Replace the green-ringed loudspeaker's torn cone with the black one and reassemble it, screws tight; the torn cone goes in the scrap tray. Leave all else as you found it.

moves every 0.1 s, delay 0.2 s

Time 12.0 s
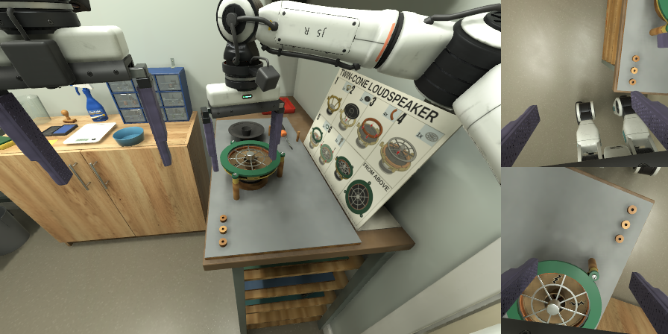C538 R498570340500600500405500470128e567513313 L451548306500600500595500530128e403493249 E482538

hold
E510502
E536507
E569514
E595519
E604521
E592519
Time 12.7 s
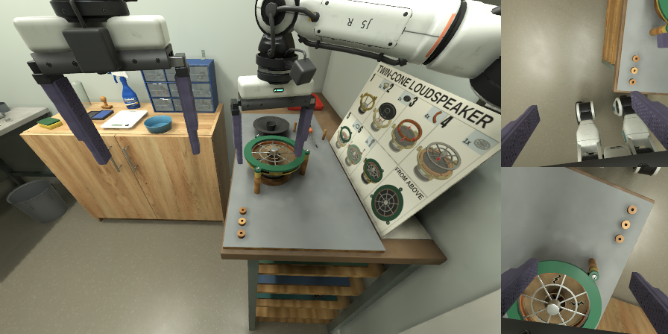C541 R524569338500600500400500493128e585512295 L471547316500600500600500507128e411492272 E496541

E563513
hold
hold
hold
hold
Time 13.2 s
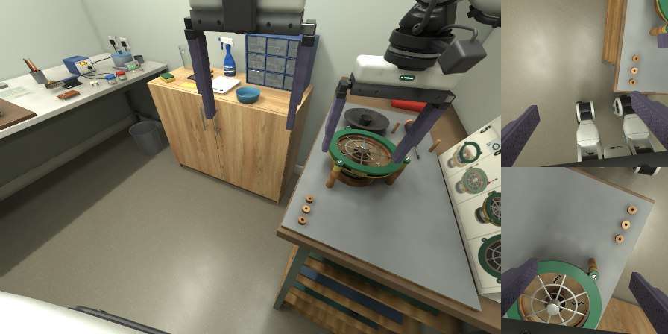C545 R559567324500600500403500526128e603510264 L501545322500600500597500474128e430491300 E515545

hold
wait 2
R500496500e500496500 L500496500e500496500
R500489500e500489500 L500489500e500489500
R500480500e500482500 L500481500e500482500
R500475500e499478500 L500476500e501478499
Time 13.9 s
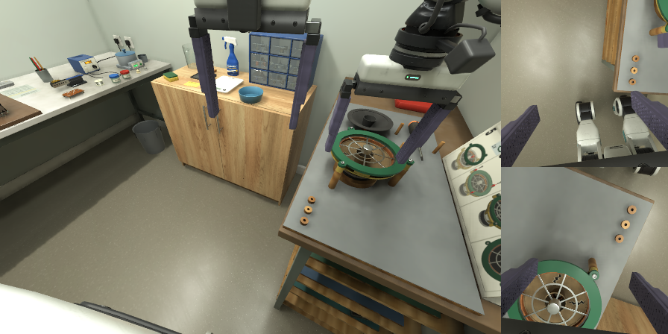C545 R559567324500600500404500527128e603510264 L502545322500600500596500474128e431490300 E515545

R500476500e499478500 L500475500e501478499
R500479500e500479500 L500478500e500480500
R500482500e500480500 L500482500e499481501
R500489500e501484500 L500489500e499484501
hold
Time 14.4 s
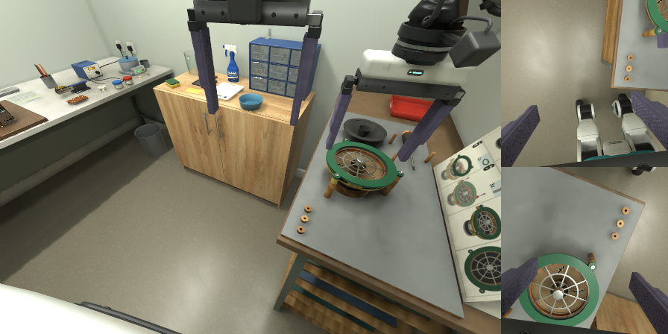C545 R559566324500600500404500526128e603509264 L502544322500600500596500473128e431490300 E515545

hold
hold
hold
hold
B500500501
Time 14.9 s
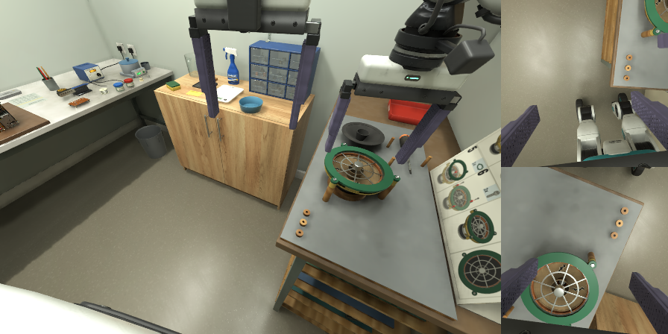C545 R559567324500600500404500527128e603510264 L502545322500600500596500474128e431490300 E515545

L500500500 B500500506
B500500513
B500500521
R499499500 L499500500 B500500529
B500500536
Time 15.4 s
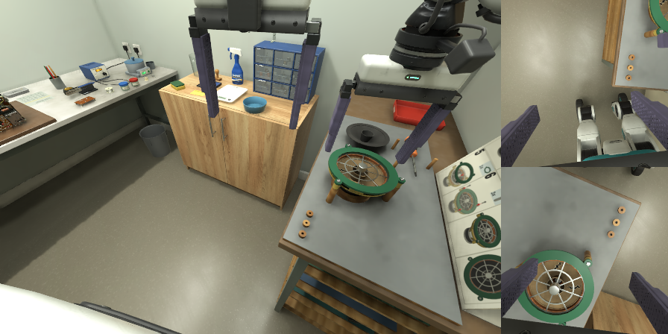C545 R559567324500600500404500526128e603510264 L502545322500600500596500473128e431490300 E515545

R499500501 B500500542
B500500548
L499500500 B500500554
R499500500 B500500560
B500500565
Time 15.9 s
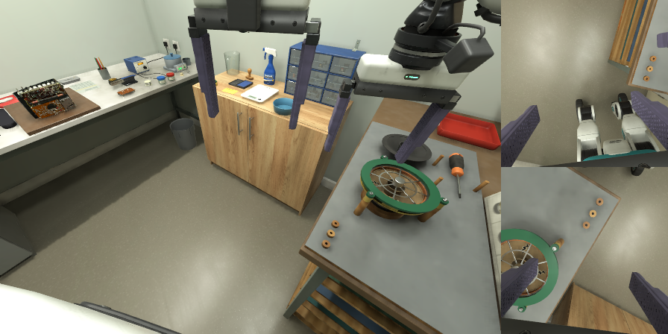C545 R559567324500600500404500526128e603510264 L501545322500600500596500474128e430490300 E515545

B500500569
B500500573
B500500576
B500500578
B500500580
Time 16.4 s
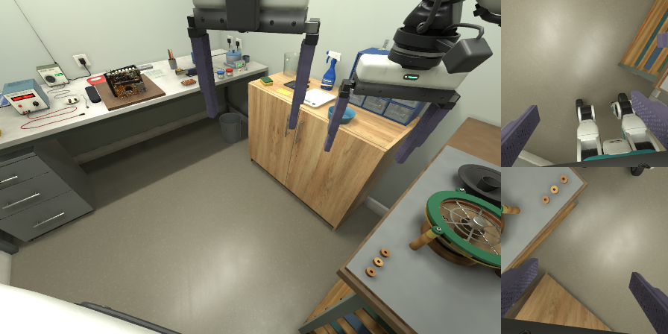C545 R559567324500600500404500526128e602510264 L501545322500600500596500474128e430490300 E515545

B500500582
B500500582
B500500582
B500500581
B500500580
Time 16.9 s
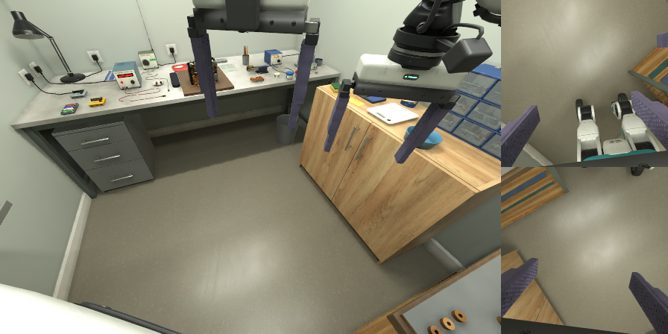C545 R559567324500600500404500526128e603510264 L501545322500600500596500474128e430490300 E515545

B500500577
B500500574
B500500571
B500500567
B500500562
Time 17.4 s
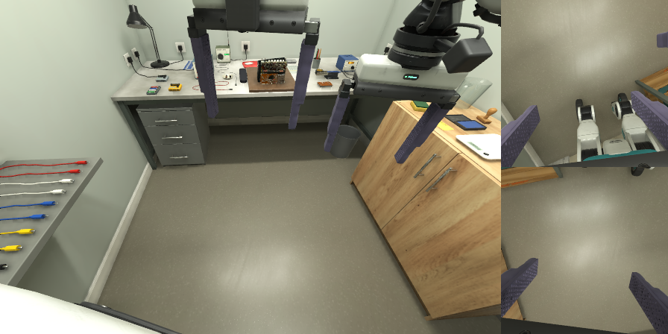C545 R559567324500600500404500526128e603510264 L501545322500600500596500474128e430490300 E515545

B500500557
B500500551
B500500545
B500500538
R501500500 B500500531
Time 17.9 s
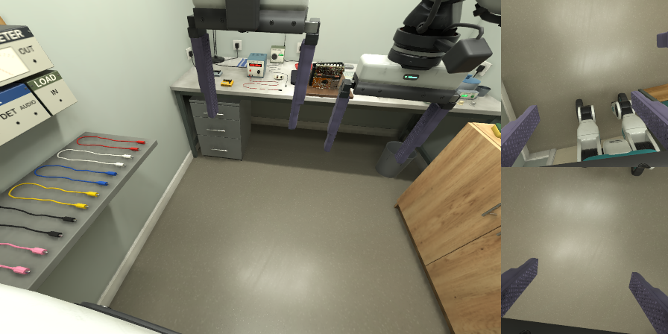C545 R559567324500600500404500526128e603510264 L501545322500600500596500474128e430490300 E515545

L501500500 B500500524
B500500517
R501500499 L501500500 B500500510
hold
hold
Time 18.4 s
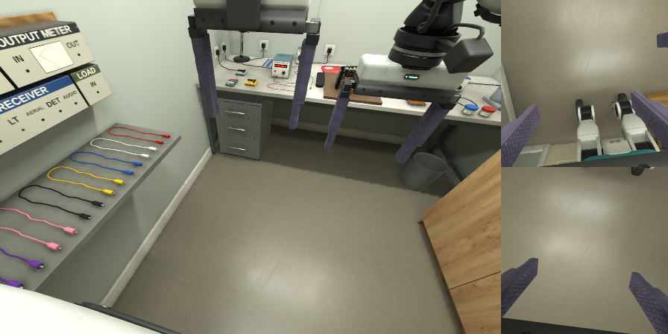C545 R559567324500600500404500526128e603510264 L502545322500600500596500473128e431490300 E515545

R494495496501500504493 L499501500500493500500
R486488491503500509474 L497503501500484500493
R475479485505501517500 L495504501500471500500
R465471479506501523465 L493506501499460500487e494493493
R461466475507501526500 L492508501499454500500e493491491
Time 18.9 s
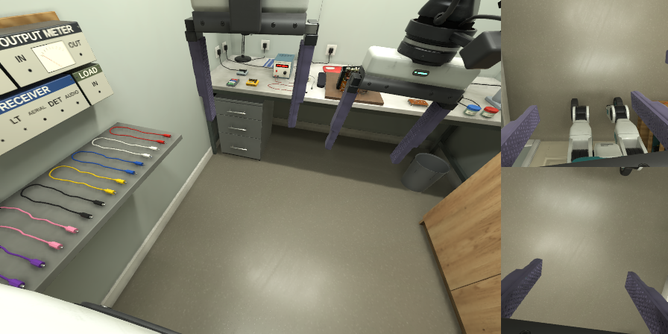C545 R553562320486599505405485527102e608510259 L500546322500600500600500498128e429490299 E515545

R459464475508501528480 L491508502500451500494e492492491
R459464475507501528500 L491507503500450499500e492493491
R463465477506501526493 L491507503499450499494e492492491
R472473482505501520500 L491508502499451500500e494491490
R482483488503501513500 L492508502500451500494e495491489
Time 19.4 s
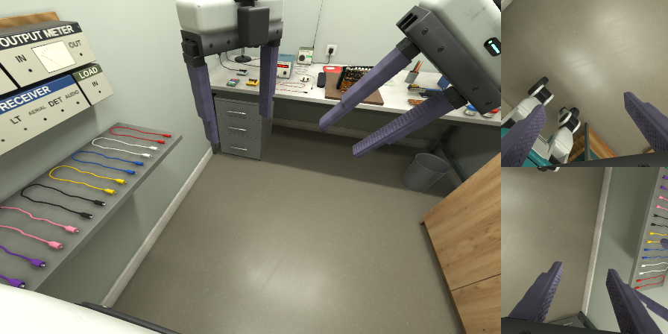C545 R532543307442579519424439523055e621516246 L495551323501600499562500579103e425485295 E515545

R491492494501500507500 L492508503500451499500e496491489
R497497499 L491508503500450499494e493497494
L491508502500450500500e490503500
L491508503500451500494e490505502
L492508503501451500500e491504501
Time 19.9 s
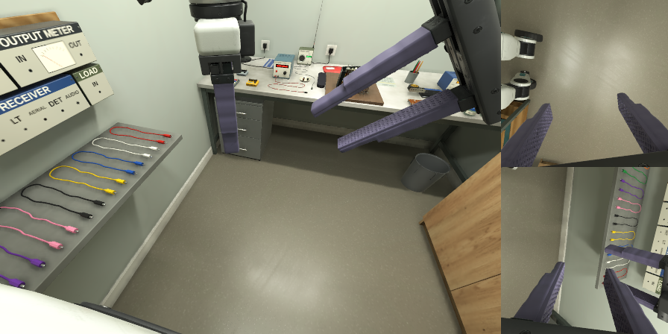C545 R527538304432570522433429522055e624518242 L491555324502600501472500596091e422483291 E515545

L491508503501450499495e492503499
L491508502500450499500e492504501
L491507502500451500494e494504502
L491508502501451500500e495504502
L491508502501450500494e495505502
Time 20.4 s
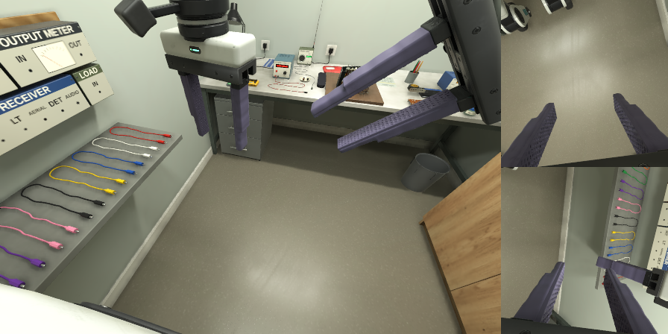C545 R527538304432571521433429522055e624518242 L486560326501600503406500534074e418485291 E515545

L491508503500450500500e496505503
L490508503500451500494e498503502
L490508502501451501500e497504502
L491507501501450501494e497505503
L491507502500452500500e497507505
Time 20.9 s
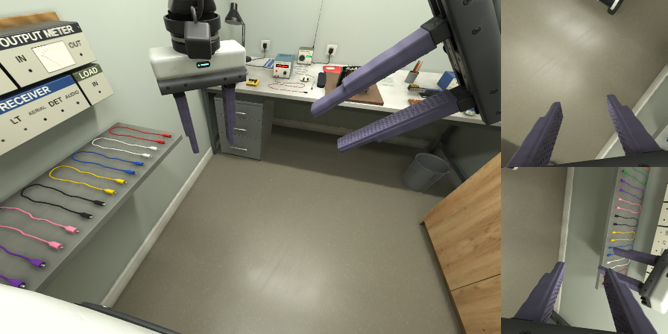C545 R527538304432571521433429522055e624518242 L481564327497600504417500444062e415487293 E515545

L492508502500456500500e498503502
L494506501500466501500
L496503500500478501500
L498501500500489500500
hold
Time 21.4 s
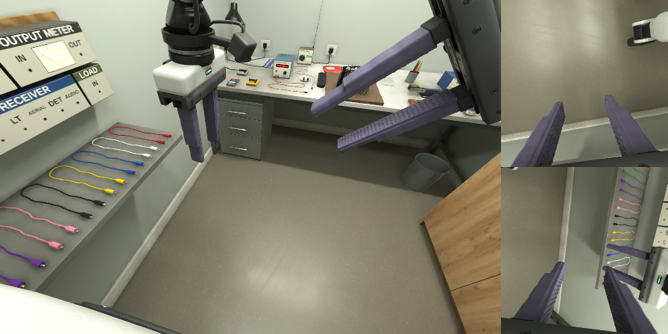C545 R527538304432571521433429522055e624518242 L477567328494600501474500404057e415488293 E515545

hold
hold
L501500500
B503500498
B509500492
B515500485
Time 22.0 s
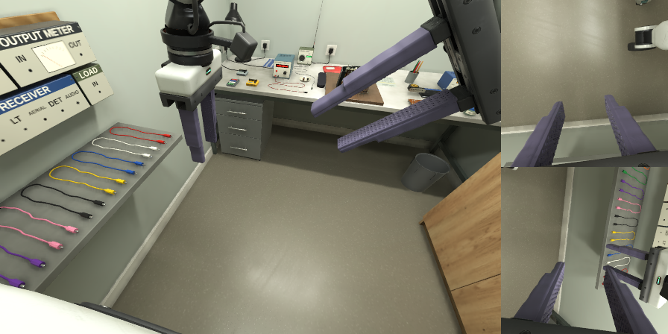C545 R527538304432571521433429522055e624518243 L477567328495600501476500403057e415488293 E515545

B522500478
L501500501 B528499473
R501500500 B533499467
B539499462
B544498456
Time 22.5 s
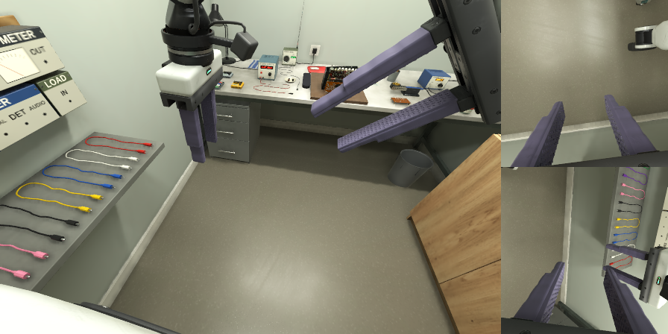C545 R527538304433571521433429522055e624518242 L477567328495600501476500403057e415488293 E515545

R501501501 B549497452
B553497447
B557497443
L501500500500501500500 B560497440
B564497437
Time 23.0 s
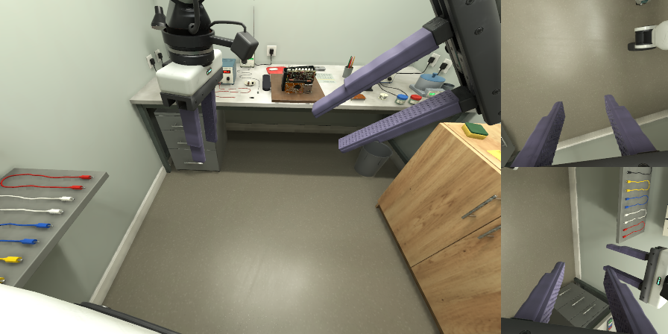C545 R527538304432571521433429522055e624519242 L477567328495600501476500403057e415488293 E515545

B567496434
B569495431
B570495430
L501500500 B571495429
B572495429
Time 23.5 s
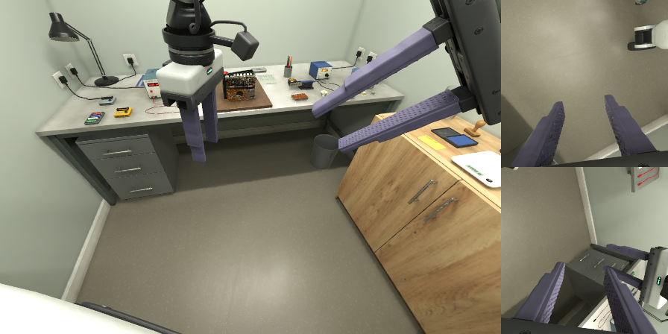C545 R527538304432571521433429522055e624519242 L477567328495600501475500403057e415488293 E515545

B572496429
B571496429
B570495430
B569495432
B566496434
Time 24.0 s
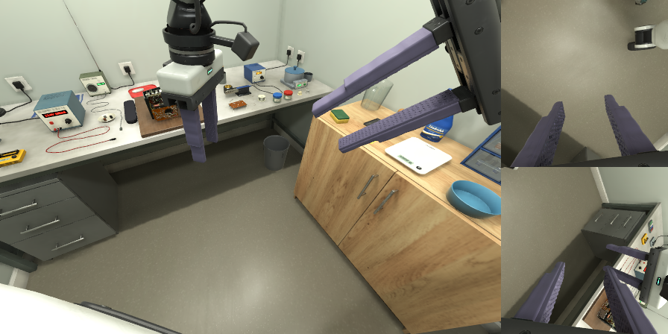C545 R527538304433571521433429522055e624519242 L477567328495600501475500403057e415488293 E515545

B563496436
B560497440
B557497444
B553497447
B548498452
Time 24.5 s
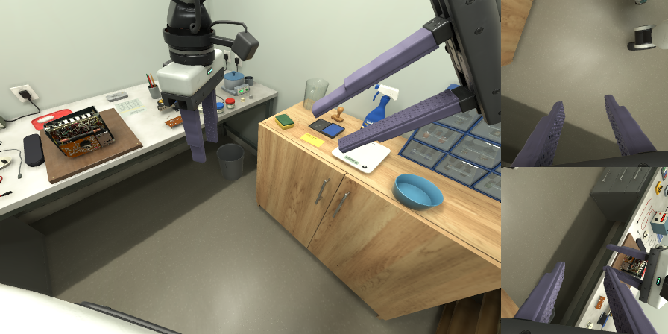C545 R527538304432571521433429522055e624519242 L477567328494600501475499403057e415488293 E515545

B543499457
B538499462
B533499467
B527499473
L499499499 B521499479
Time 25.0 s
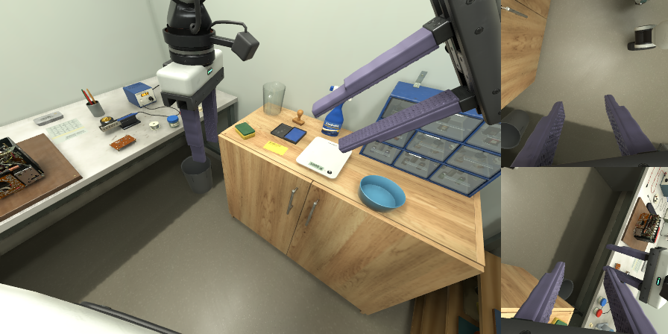C545 R527538304432571521433429522055e624519242 L477567328494600501475499403057e415488293 E515545

R499499499 B515500485
R498499499 L498500499 B509500492
B503500497
B501500496
R500500499 B503500491
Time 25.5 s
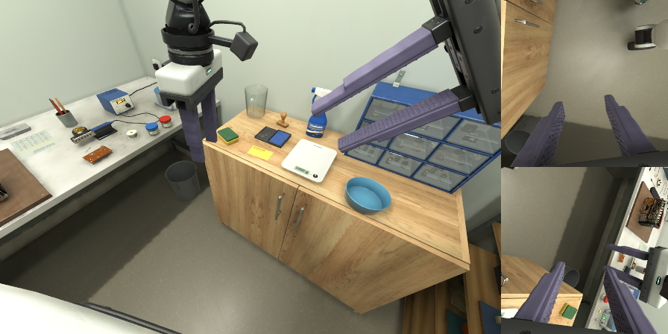C545 R527538304432571521433429522055e624518242 L477567328494600501475499403057e415488293 E515545

L501500500500499500500 B506500484
B508500478
L501500501 B509500473
B511500467
R501500500 B513500462
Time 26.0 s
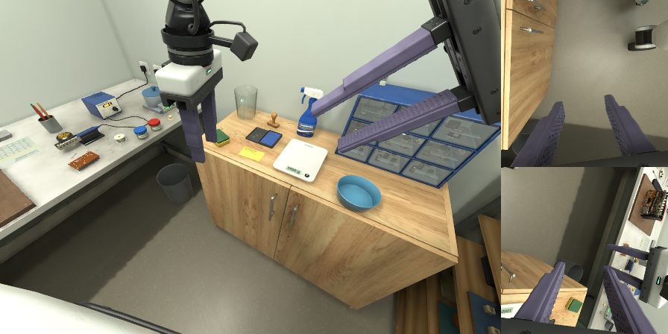C545 R527538304432571521433429522055e624518242 L477567328495600501476500403057e415488293 E515545

B515499457
B517499452
L501500500 B518499446
L501500500 B519499442
B521499438
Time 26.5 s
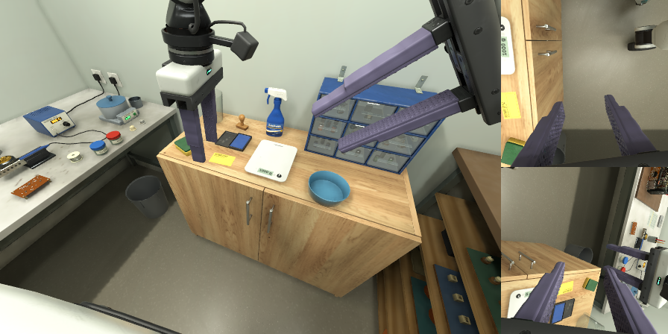C545 R527538304432571521433429522055e624519242 L477567328495600501476500403057e415488293 E515545

L501500500500501500500 B522499434
R501500500 B523499431
B524498428
B526498425
B527498422
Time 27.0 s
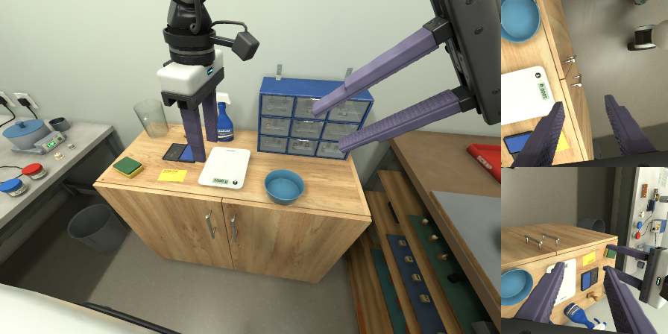C545 R527538304432571521433429522055e624519242 L477567328494600501475499403057e415488293 E515545

B527498420
B527498418
B528498417
R500500500500501500500 B528498416
B528498416
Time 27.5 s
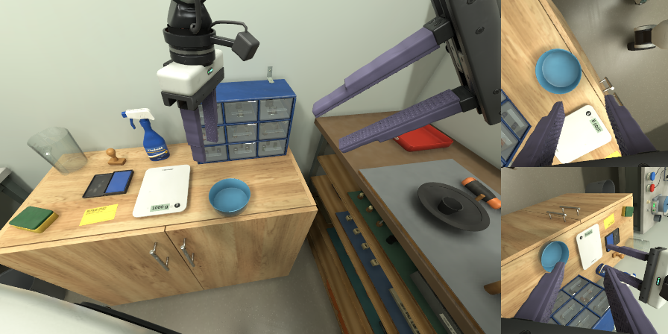C545 R527538304432571521433429522055e624519242 L477567328494600501475499403057e415488293 E515545

B528498416
B528497416
B528497417
B528498419
B527499420
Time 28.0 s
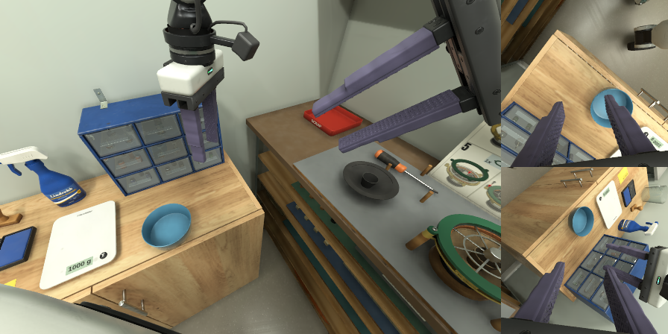C545 R527538304433571522433429522055e624518242 L477567328494600501475499403057e415488293 E515545

B526498422
B525498425
R501500499 B524498428
B523499431
B522499434
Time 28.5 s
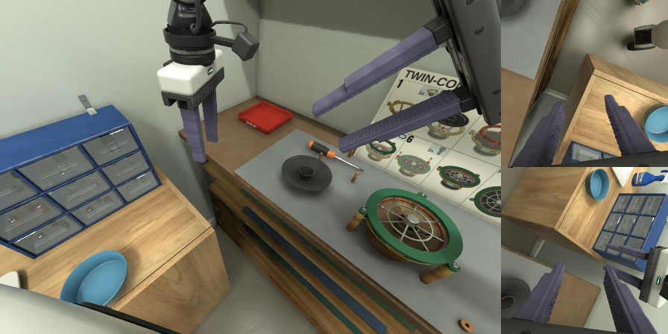C545 R527538304433570522433429522055e624519242 L477567328494600501475499403057e415488293 E515545

B521499438
R500500500 B520499443
B518499447
B516499452
B514499457
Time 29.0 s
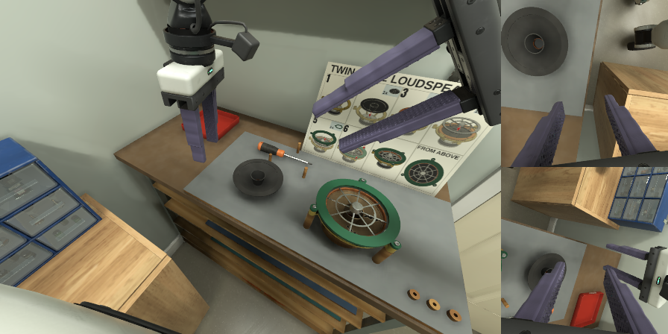C545 R527538304433570522433429522055e624519242 L477567328494600501475499403057e415488293 E515545

L499500499 B513500462
R499500500 B511500467
B509500473
R499500500500499500500 B507500479
B505500485
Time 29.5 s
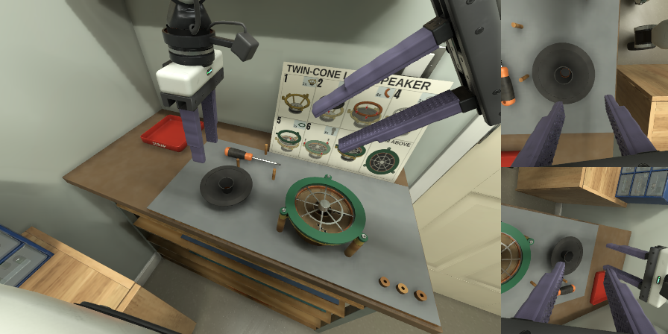C545 R527538304433571522433429522055e624518242 L477567328494600501475499403057e415488293 E515545

L499500500 B503500491
hold
hold
hold
L500500500500499500500
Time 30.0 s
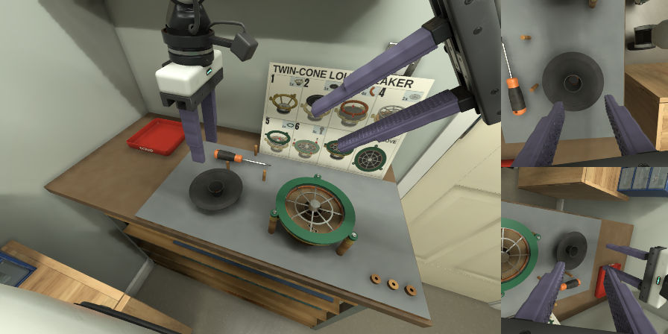C545 R527538304432570521433429522055e624519242 L477567328494600501475500403057e415488293 E515545

hold
hold
L502505507
L505512515500501500497
L509522527e512519521
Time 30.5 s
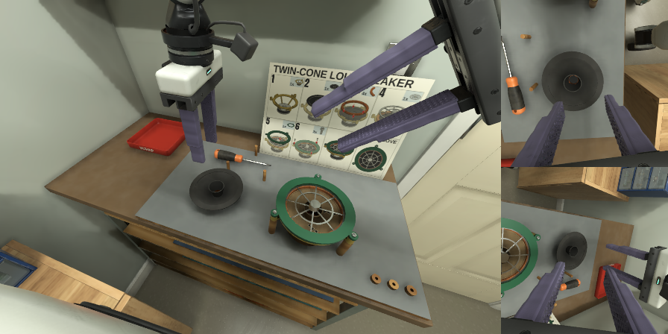C545 R527538304432570521433429522055e624519243 L477568329495600501476500403057e415489294 E515545

L512530537e518526527
L513535543
L514535545501500500497
L514535545502501500500
L514535545e527536521
